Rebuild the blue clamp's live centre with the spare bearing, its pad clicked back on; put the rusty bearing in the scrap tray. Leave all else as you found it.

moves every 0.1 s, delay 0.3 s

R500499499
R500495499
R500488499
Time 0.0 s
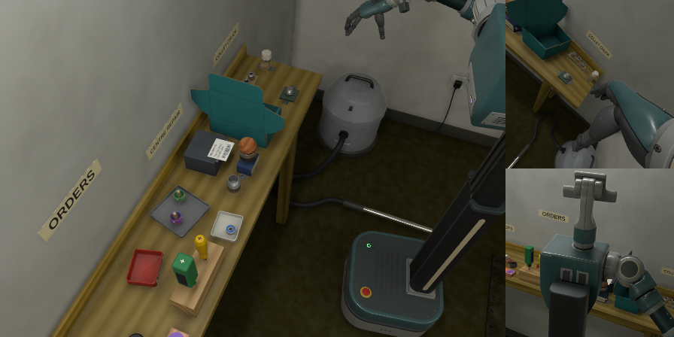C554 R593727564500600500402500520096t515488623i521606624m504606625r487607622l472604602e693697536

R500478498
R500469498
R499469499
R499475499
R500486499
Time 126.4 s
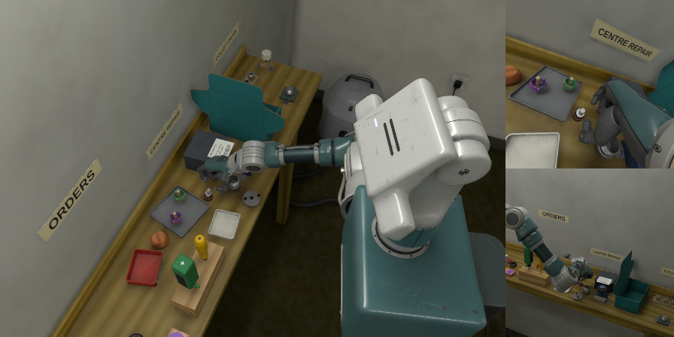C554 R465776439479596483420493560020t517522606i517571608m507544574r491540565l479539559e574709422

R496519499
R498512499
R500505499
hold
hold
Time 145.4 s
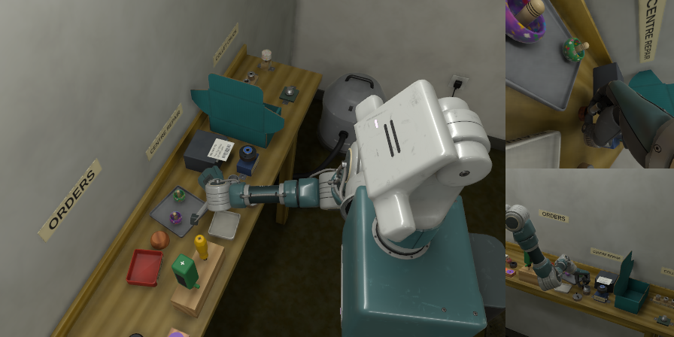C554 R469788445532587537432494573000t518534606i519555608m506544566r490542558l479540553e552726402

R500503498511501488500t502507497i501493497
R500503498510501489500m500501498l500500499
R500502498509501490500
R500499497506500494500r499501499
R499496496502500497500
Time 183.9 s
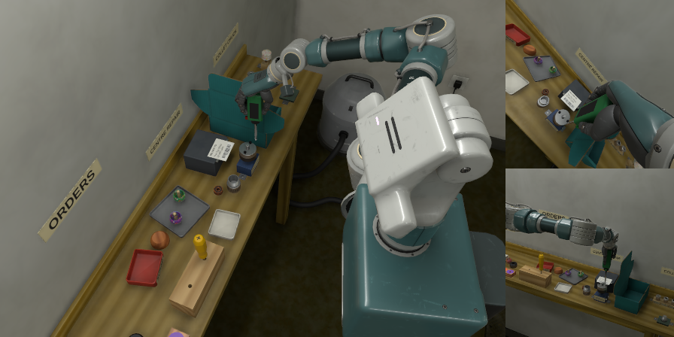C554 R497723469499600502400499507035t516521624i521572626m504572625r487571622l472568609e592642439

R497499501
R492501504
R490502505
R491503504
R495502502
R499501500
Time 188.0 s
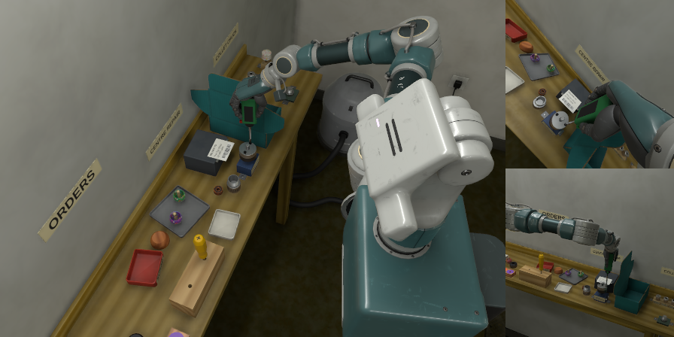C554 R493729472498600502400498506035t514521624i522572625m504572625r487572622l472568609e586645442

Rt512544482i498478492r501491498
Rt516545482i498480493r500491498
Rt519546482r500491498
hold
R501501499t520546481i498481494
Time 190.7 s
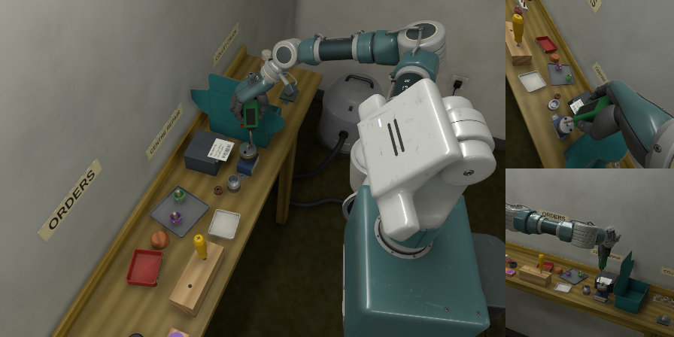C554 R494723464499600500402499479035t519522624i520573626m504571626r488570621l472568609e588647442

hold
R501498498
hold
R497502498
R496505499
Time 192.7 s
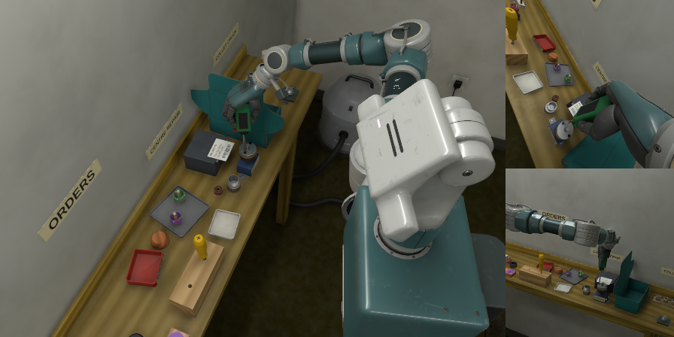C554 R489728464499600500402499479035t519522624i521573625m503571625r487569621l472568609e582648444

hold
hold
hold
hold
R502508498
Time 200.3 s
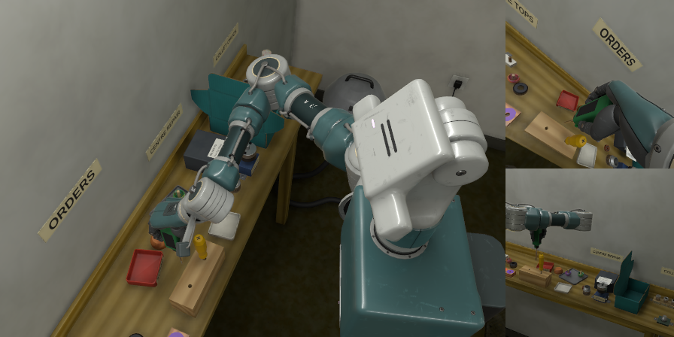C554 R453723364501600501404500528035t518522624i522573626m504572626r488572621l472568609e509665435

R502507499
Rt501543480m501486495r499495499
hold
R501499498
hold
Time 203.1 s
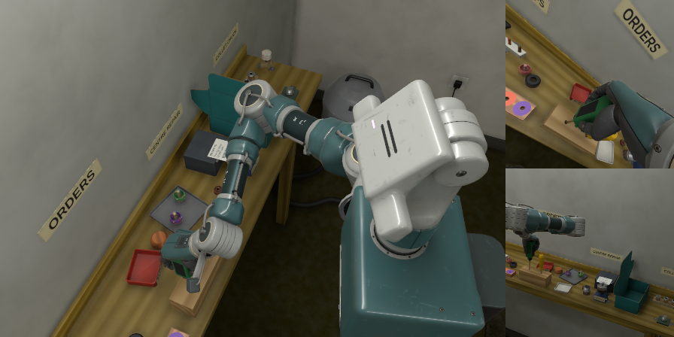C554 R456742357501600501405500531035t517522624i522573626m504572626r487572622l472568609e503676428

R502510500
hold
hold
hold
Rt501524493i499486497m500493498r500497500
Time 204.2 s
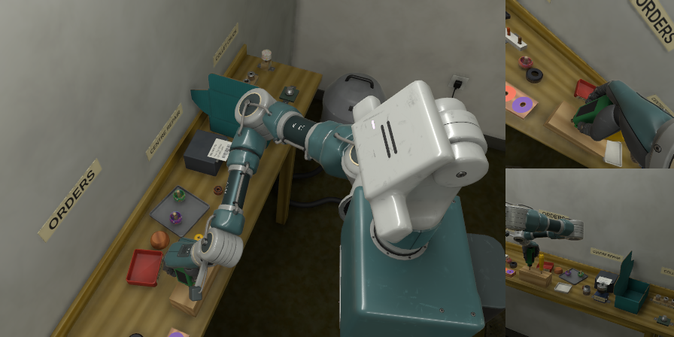C554 R456752356501600501405500531039t518520625i522574626m504573626r487572622l472568609e503681426

Rt498489499i500512499m500512499r500513500l500514500
Rt498486500i499515500m500516500r500516500l500518499
R501498498i499510500m500511500l500513499
R501490498i499503500m500504500r501505500
R501480499t500499500m500499500r501500500
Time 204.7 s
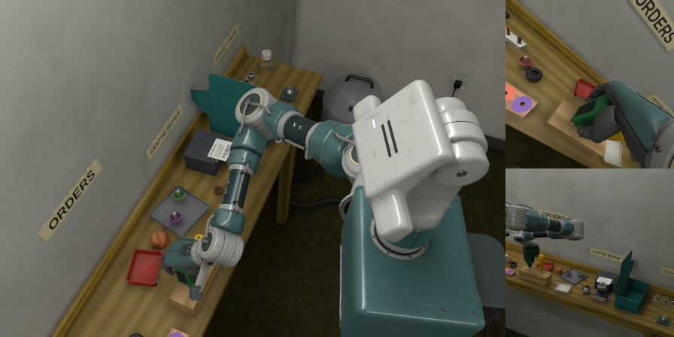C554 R456752357501600501405500531055t516512624i522582625m504581625r487581622l472579610e503681426

R500466499
R501456498e496478506
R500453499e496474507
R498458503
R490471515
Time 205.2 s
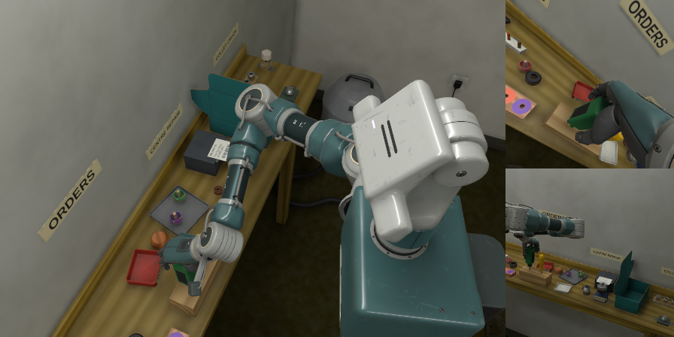C554 R456744357501600501405500531072t515503624i521591625m504591625r488591622l472591609e503678427

R482485528500498499500
R476498539500497499500
R473506544500497500500
R472513546500496501500
R472518544500496501500e519495511
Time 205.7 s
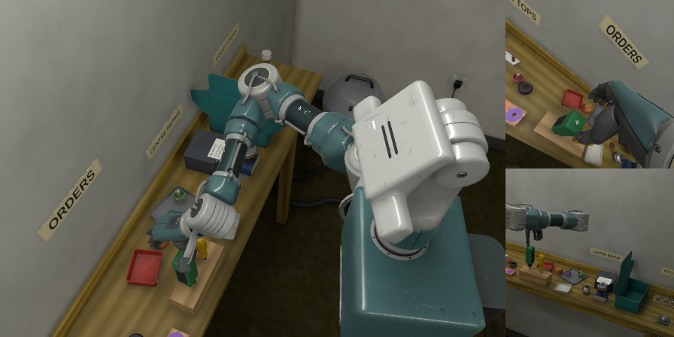C554 R452727363501600501404501529072t515503624i521591625m504590626r488591622l473591609e506667433

R474525541500496501500
R477532537500496501500
R482541530500495500500
R486548524500495500500
R490553516500496501500
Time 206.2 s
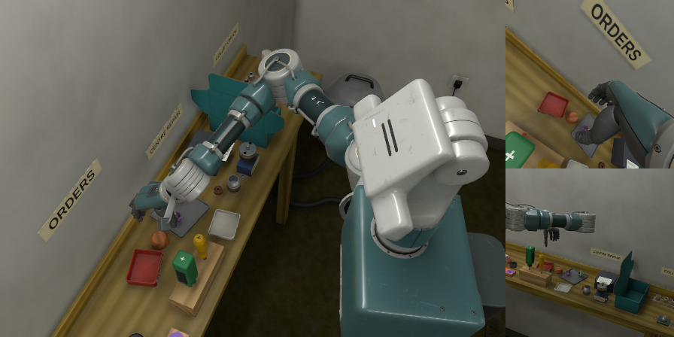C554 R437734386501600501403501523072t515503624i521591625m504590626r488591622l473591609e516664440

R494555510500496501500e492521490
R498554504501496501500e490522488
R500549500501497501500e491523487
R502538498
R502524498500499500500
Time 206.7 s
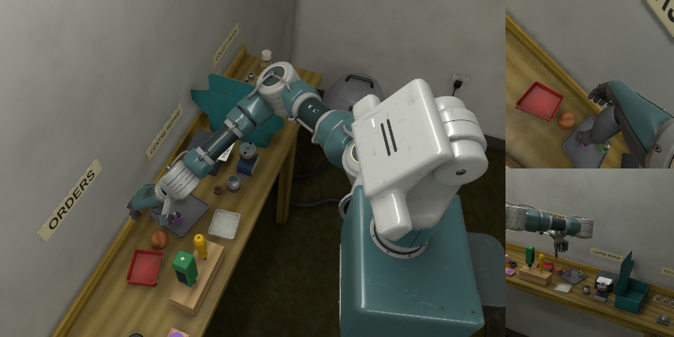C554 R429759398501600500401501515072t515503624i521591625m504590626r488591622l472591609e515673437

R502511499
R501503499
hold
hold
R500506497t500503500i500497500m500497500r500498500l500498500
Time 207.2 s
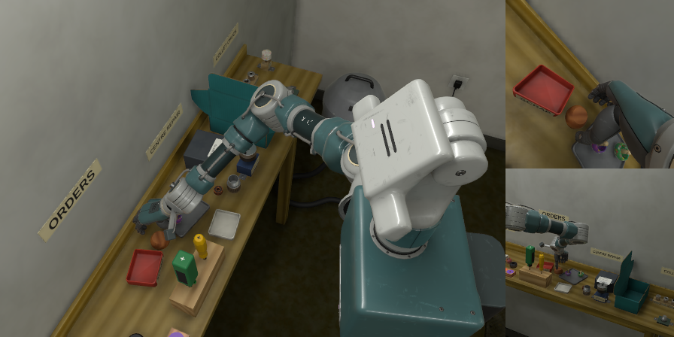C554 R429776398500600500401500512072t515503624i521591625m504590626r488591622l473591609e512681432

R500513496t500506500i500498500m500499499r500496500
R501519496t501521499i500490500m500495499
R501521497t500502500i500499500m500499500
R501518498i500499500m500498501l499503499
R501512499l499503499
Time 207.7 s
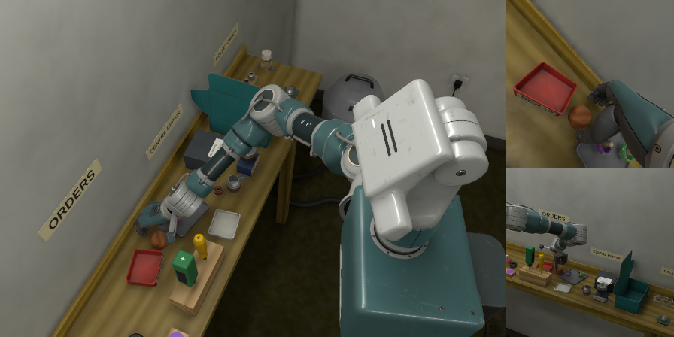C554 R428780397501600500401500512066t515507624i521588625m504589625r488588622l473586610e511683431

R501506499
Rt500498500l500503499
Rl500503499
hold
Rt500503500i500498500m500497500r500498500l499504499
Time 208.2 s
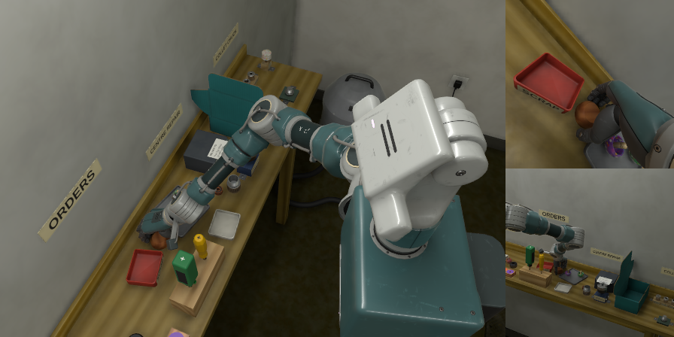C554 R428787397500600500401500512063t515508624i521586625m504586626r488587622l473585610e511688428

Rt500509500i500492500m500491500r500492500l499498499
Rt500504500i500498500m500499499r500494500
Rt501519498i500491499m500495499r500493500l499494499
Rt503534492i500483498m500491498r500495500l499496499
Rt504545484i500475495m500486497
R501497499t504541485m500485496
R501490499t504541485i499471494m500482496r500497500l500497500
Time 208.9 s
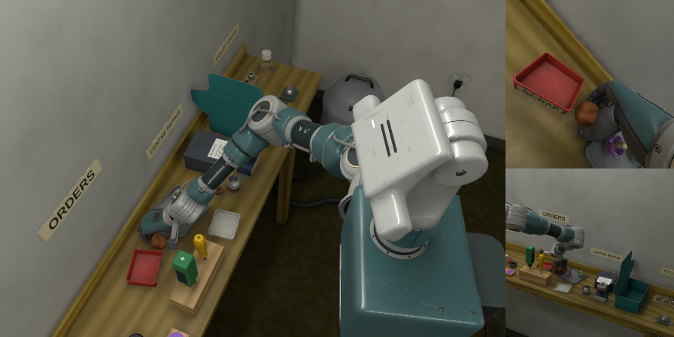C554 R428787397500600500401500512052t515515624i521581625m504582625r488580622l473581610e511688427

R501480500500501501500t503539486i498472494
R505468503500504501500t502534489i499477496m501484497e506480514
R511459509500506500500t502529492i499481497m501488498
R519457518500508500500t501522495i500484498m501490499r500496499
R527462527500510500500t500517496i499487498m501491498r500497499
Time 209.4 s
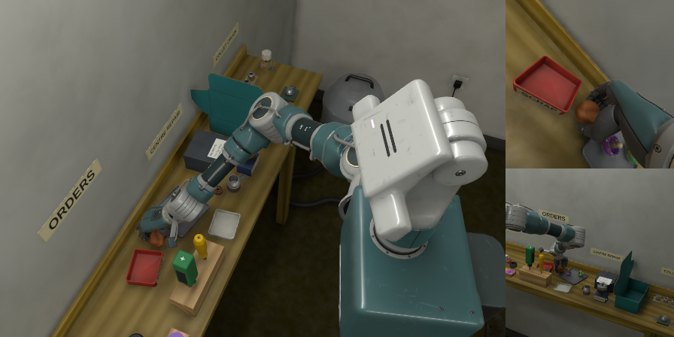C554 R428784397500600500401500512047t516519624i521580626m503582625r488575622l472577609e511686429

R533470533500512500500t500514497i499489498m501492498
R536476536500513500500t500514498i499490499m500491499r500499500
R538484538500513499500t500519497i499488499m500491499
R538488539500513499500t501529493i499484498m500490498
R539490540500514500500t502531492i499483497r500498500
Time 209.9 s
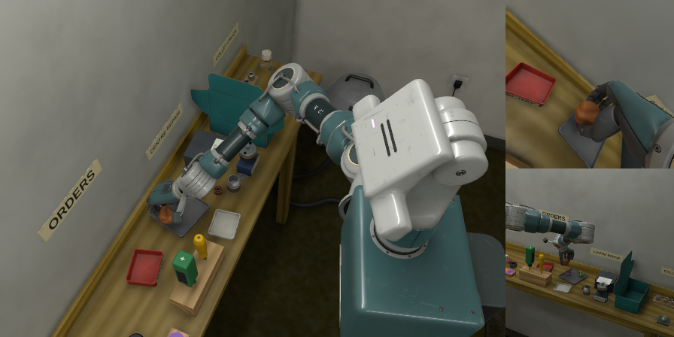C554 R439764409499600500404499528048t515517624i521580625m504581625r488573621l472576609e524673441

R539490540500515500500t502531492m501489498r500496499l500498500
R539491539500514500500t502529493
R538491539500514500500t502528493
R539491540500514500500t502527494i500484498
R539491540500513500500t501525495i500486498m500490498r500498500
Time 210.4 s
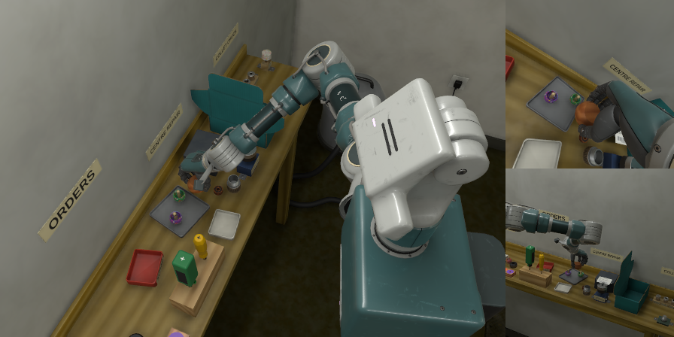C554 R458758430500600500414500551048t515517624i521579625m504580626r487572622l472575609e544664448

R540493540500512500500t501524495
R539494540500511500500t501522495i499487498m500491498
R537496538500510499500t501521496i499488498r500499500
R533499534500508500500
R525504524501505500500t501523495i499487498m501491498
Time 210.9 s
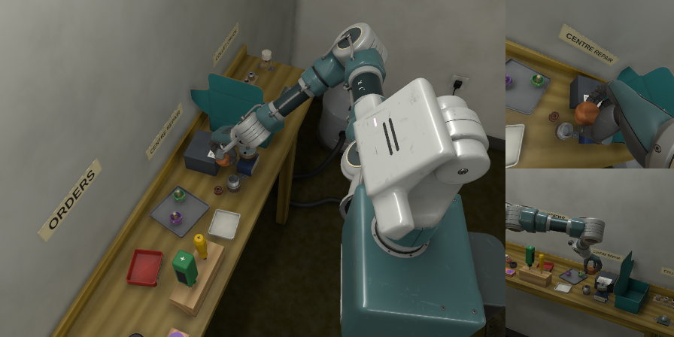C554 R477754452500600500429500570048t515516624i521579626m504580626r487572622l472574609e560653449

R515507514501503500500
R506506505t501525495i499486498
Rm501490498
Rt501526495
hold
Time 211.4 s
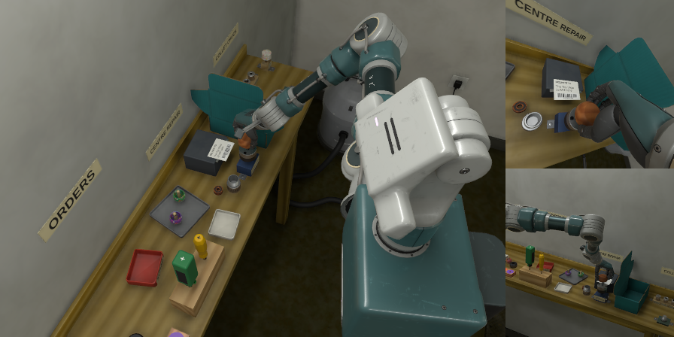C554 R492755468500600500438500579048t515516624i521579625m504580626r487572622l472574609e567647448

hold
R501499499
R500502498
R500507497t501525495
R499510496
R499509497
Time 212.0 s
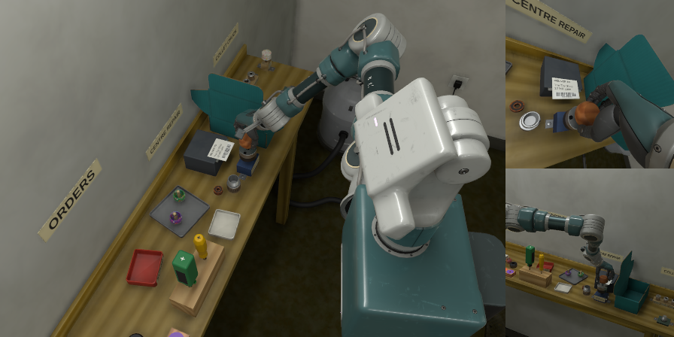C554 R492756468500600500438500579048t515516625i521579625m504580626r487572622l472574609e566647448

R500508498
R501507499
R501507498
R501506498
R501506498
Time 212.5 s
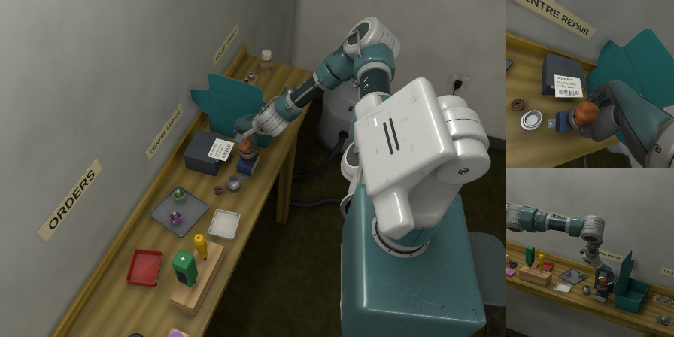C554 R492760468500600500438500579048t515516625i521579625m504580626r487572622l472574609e564650448

R501508499
R501510499
R501512498
R501512498
Rt502526494i500486498
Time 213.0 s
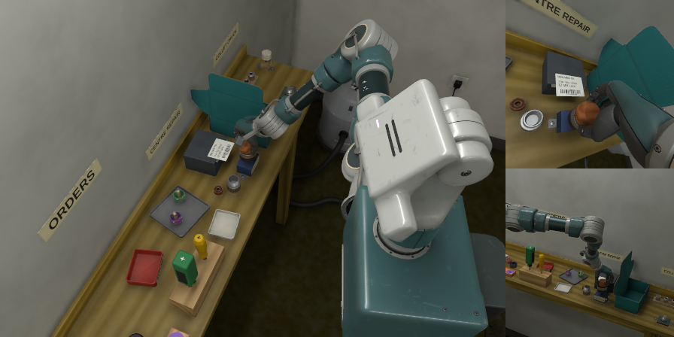C554 R491762468500600501438499579048t515516624i521579625m504580625r487572622l472574609e562651449

Rt503528493i500484497m500490498
Rt503530493r501498499
Rt503532492i499483497m500489498
hold
Rr500497500
R501509498t501517497i500491499m500494499r500498500
R501504498t500499500i501500500m500499500r501500500
R501502498i500501500m500501500r500501500l500501500
R501502497t500499500i500501500m500502500r500502500l500502500
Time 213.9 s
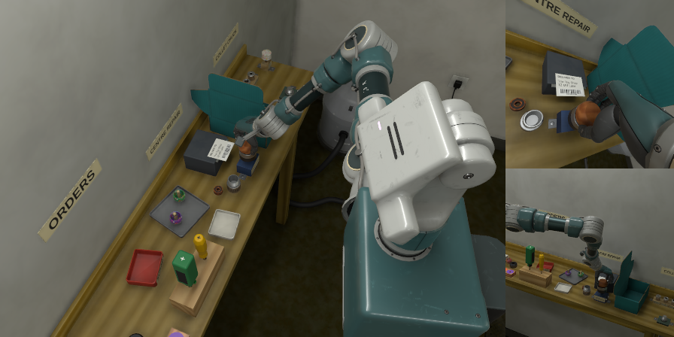C554 R491763468499600501438499579047t515516624i521578625m504579625r488571621l472574609e562652449

Rt500499500i500502500m500502500r500503500l500503500
Rt500498500i500503500m500503500r500504500l500504500
R501495498t500491500i500508500m500508500r500512500l500512500
R501487499t500493500r500513500l500513500
R499480498i500504500m501504500
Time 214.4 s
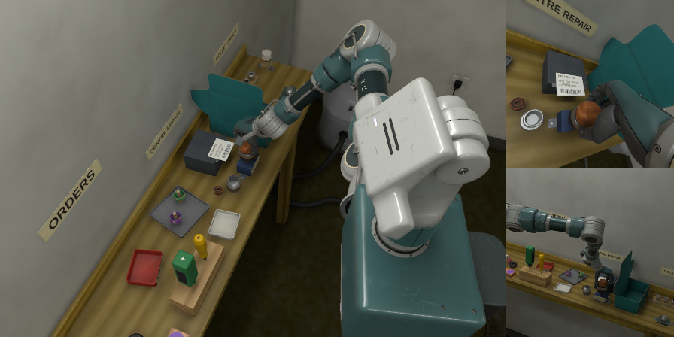C554 R491763468500600500438500579053t515513624i521581625m503582625r487573621l472576609e562652449

R497476494m501499500
R489480485
R479490475500499500500
R470501466500497500500
R467508462500497500500
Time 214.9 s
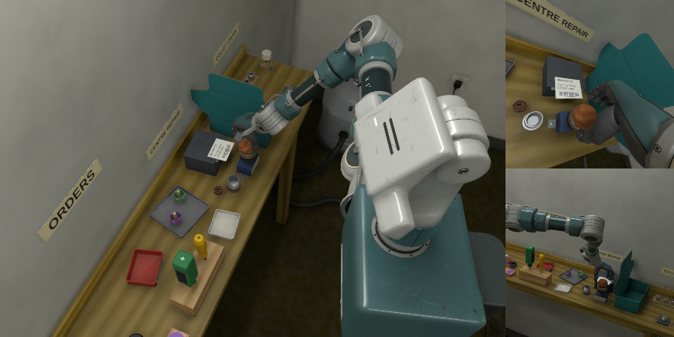C554 R491756467500600500438500579067t515506624i521588625m504589625r488587621l472590609e565648448

R467516462500497500500
R470525465500497500500e465525500
R476532472500496500500e464525497
R483536481
R493536488500498500500
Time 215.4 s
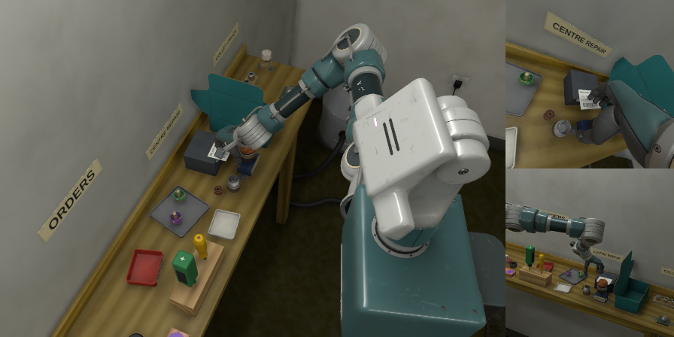C554 R477757450500600500435500576066t515506624i521588625m504587625r488587621l472590609e556656449

R497526494
R500514498
hold
R501500499
hold
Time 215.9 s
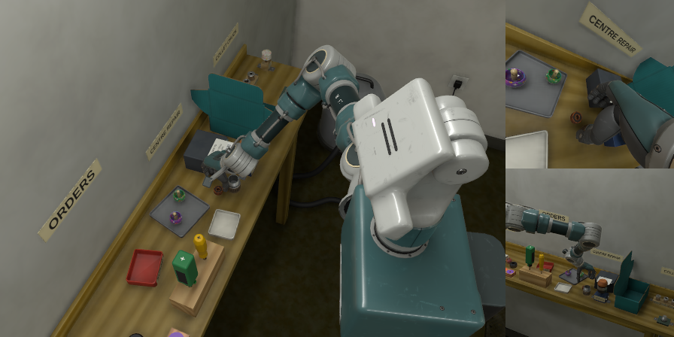C554 R469773441500600500432500573066t515506624i521588625m504587625r488587621l472590609e542668447

hold
Ri500501500
Rt500496501i500505501m500503501r500494499l501498500
Rt500489501i501511501m501509501r500473490l503481502
Rt500485499i502515499m501515500r502455467l506459489
Rt501487498i502509499m502515500r503461453l506453466
Ri501507498m501511499r502480461l503470454
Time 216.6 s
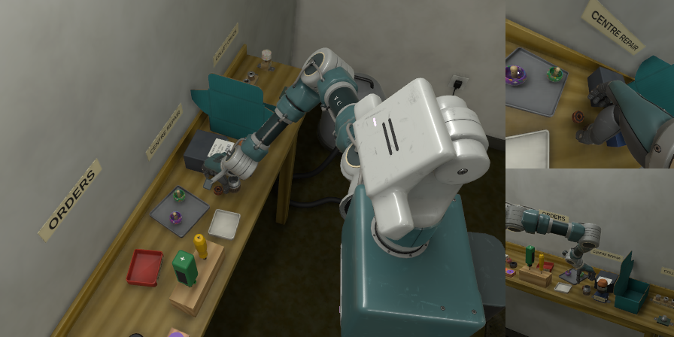C554 R469776441500600500432500573068t515505624i521590625m504588625r488586621l472589609e542669446

Ri501503499r501496480l501490465
Rt500498500l500502483
Rr500500495l501501493
Rr500501495
Rt500502500i500496501m500497500
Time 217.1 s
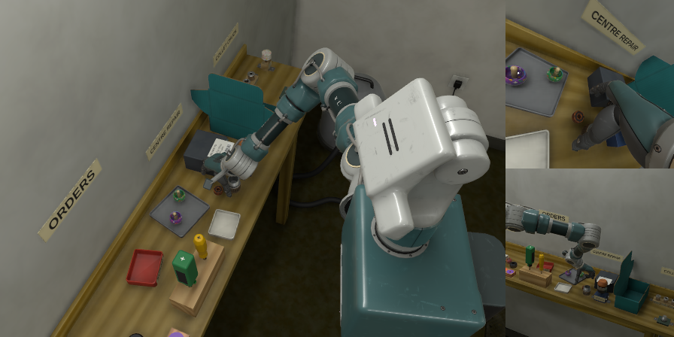C554 R469776441500600500432500573096t515489623i523605624m506606625r490539572l478538567e542669446

R501502500t500507501i500488501m500492500
R501506500t500513501i500484501m500487500
R500508500500501500500t500514501i500487500m500487500
R500508500500502500500t500510501i500488500m500487500
R501508500500502500500i500487500m500488500
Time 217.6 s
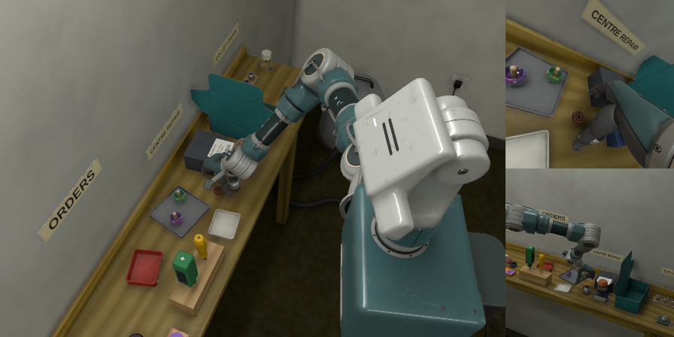C554 R469776442500600500432500573096t515489623i524600625m506604625r490540566l479539560e542669446

R501508500500502500500t500503498i500487500m500488500
R500508500501502501500t500508499i500494500m500488500
R500508499501502501500t500511500i500495500m500490500
R501509499t500512500m500495500
R501509499t500502500i500499500m501500500
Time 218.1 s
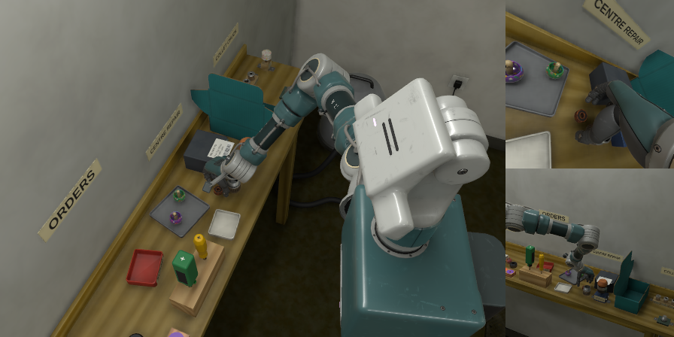C554 R469781442500600500434500575059t515505624i524576625m506581625r490540566l479539560e540672445

R501509499t501514498i499492498m500493498r500500498l500500498
R501509499t500502500i500499500m500498500r499500500l500500499
R501506499t499504500r500500501
Rt499499501r500500501l500500501
R501499499
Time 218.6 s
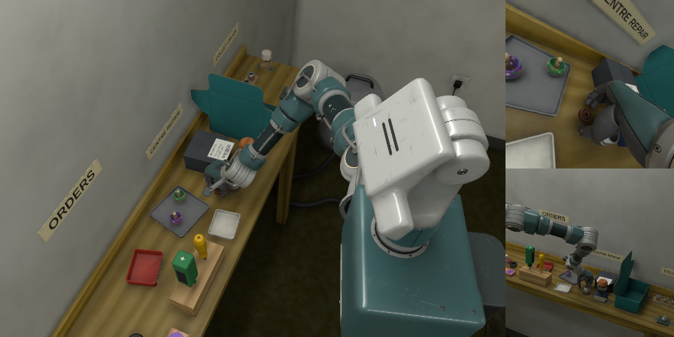C554 R469786442500600500435500576036t516520624i523570624m506571624r490540565l479539559e538675444

hold
Rt500502500i500499500m500499500
Rt500506500i500495500m500496500
Rt500506500
Rt500506500i500495500m500496500
Rt500505500i500495500m500496500
Rm500499500
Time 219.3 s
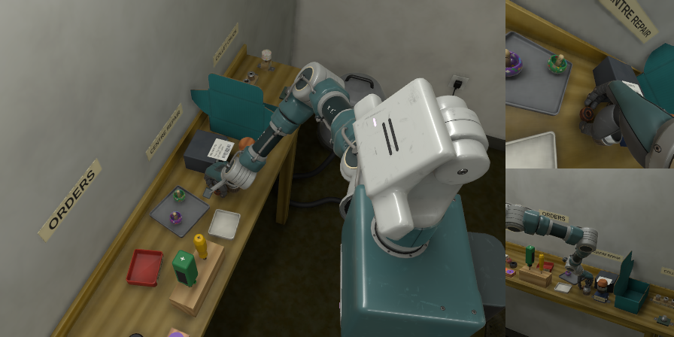C554 R469787442500600500435500576031t515524625i524570625m506570625r490540566l479539560e537676443

Rt500508498i499498499m500497499r500500499l500500499
Rt501517495i499494498m500493497r500500497l501500497
Rt502519494i499493498m500491497
R500492499i499491498m500490497r500500497l501501497
R500482498500498499500r500500497l501500497
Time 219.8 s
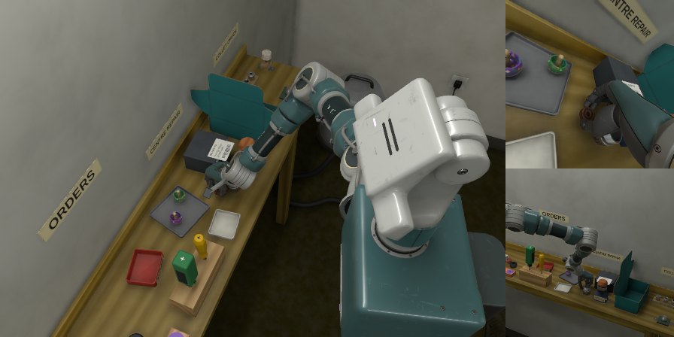C554 R469787442500600500435500576023t515528625i524566625m506568625r490540566l478539559e537676443

R497469494499493499500t501516495r500500497l500500498
R494461488499487498500r500500497l500500498
R488461481499482498500t501517494r500500497l500500498
R484468476498480498500t501519494i498490497m499489496l500501498
R481477473498480497500t502521493r500501498l500501498e495491501
